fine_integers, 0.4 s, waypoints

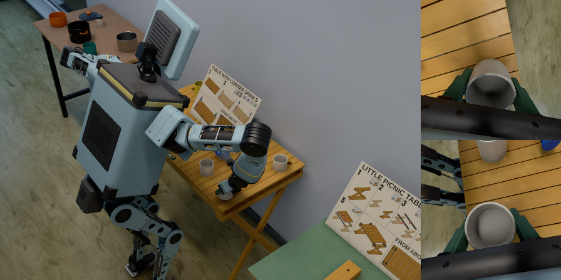R 266 -298 791, 0 58 -81, 100 -1 0, 66. L 268 501 787, 0 0 -100, -86 51 0, 66. Base. Camera -629 -1434 2251, 45 63 -63, 81 -59 -1
26589,-29845,79077,-18715,-18585,-6004,6572,26806,50082,78679,15618,-27255,-65,6638,0,0,0

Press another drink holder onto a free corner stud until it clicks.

26227,-29799,77310,-18684,-18574,-5956,5590,26547,49881,76882,15604,-27224,-59,5655,0,0,0
